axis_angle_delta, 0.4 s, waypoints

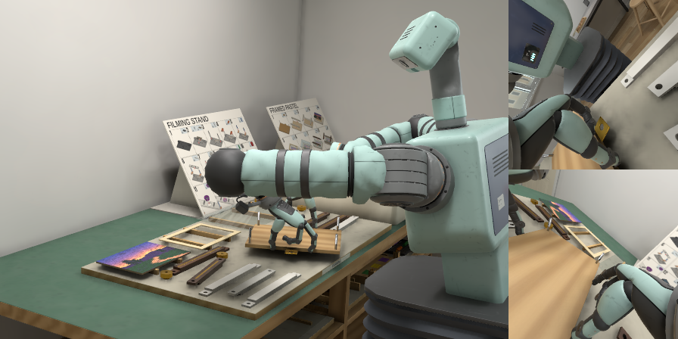R 477 -143 52, -8 22 -97, 95 30 -1, 45, tips 8 -4 104, 15 79 106, 5 29 78. L 406 27 49, 7 -22 -97, 97 25 2, 44, tips 15 2 104, 16 -26 74, 2 -82 105. Base. Camera -310 1445 560, 49 -85 -20, -86 -51 4

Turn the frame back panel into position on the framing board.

right position: -1.3 0.4 -2.2; rotation: 0.11 0.14 -0.98 5.3; gripper: 4.2; thumb: 2.1 0.0 0.0; index: 0.7 -0.6 0.1; middle: 0.0 0.0 0.1
left position: 1.0 -0.5 -2.0; rotation: -0.10 -0.12 -0.99 5.8; gripper: 4.2; thumb: -2.0 0.0 -0.4; index: 0.0 0.0 0.0; middle: -0.6 0.5 0.0
base: 0.0 0.0 0.0
